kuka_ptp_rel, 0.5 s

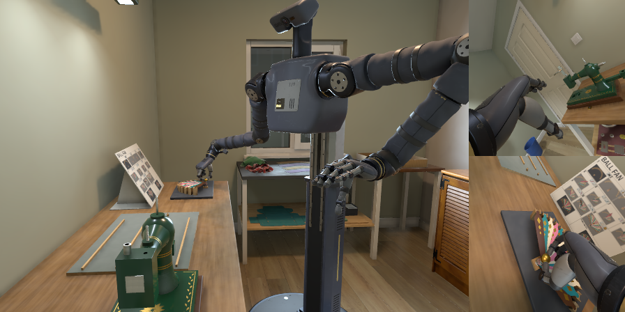R joints -36 31 61 67 84 -72 -85, 125 -657 54, -1 1 -100, 99 16 -1, 8, tips 17 31 106, 18 62 108, 7 45 63, -10 43 56, -22 42 51. L joints -14 98 -65 132 -77 -77 145, 337 379 252, 72 0 -70, -70 0 -72, 96, tips 15 12 123, 21 -106 124, 4 -106 125, -13 -107 122, -28 -104 102. Torso joints 811. Base. Camera 900 829 459, -54 -83 -16, -83 55 -1

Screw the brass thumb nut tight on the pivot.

R: PTP_REL {A1 4.84, A2 -17.69, A3 3.27, A4 23.23, A5 -41.38, A6 17.90, A7 66.67}
R: GRIP(0.0)
L: PTP_REL {A1 0.04, A2 0.00, A3 0.06, A4 0.01, A5 0.09, A6 0.10, A7 -0.03}
